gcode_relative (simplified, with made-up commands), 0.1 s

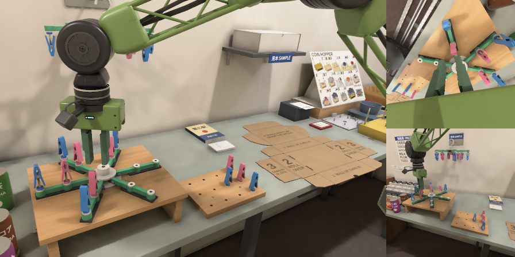R 989 220 182, 0 0 -100, 99 11 0, 22. Base. Camera 751 712 497, 8 -92 -40, -99 -11 7

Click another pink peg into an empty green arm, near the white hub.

G91 G1 X-16.9 Y-17.7 Z-0.5 A0.0 B0.1 C-3.5 S21.8
